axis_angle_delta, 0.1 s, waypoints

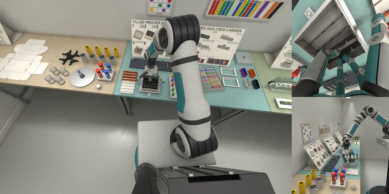R 586 116 46, -1 -4 -100, 98 -18 0, 12, tips 0 -13 147, 105 -34 136, 9 11 147, -10 12 148, -107 -35 134. Base. Camera 6 185 855, 45 -2 -89, -5 -100 0

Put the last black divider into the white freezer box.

position: -0.1 0.0 0.0; rotation: 0.76 -0.64 0.01 0.5; gripper: 1.2; thumb: 0.0 -0.1 0.0; index: 0.6 -0.3 -0.6; middle: 0.1 0.2 0.0; ring: 0.1 0.0 -0.1; little: -0.4 -0.2 -0.4
base: 0.1 0.0 0.0
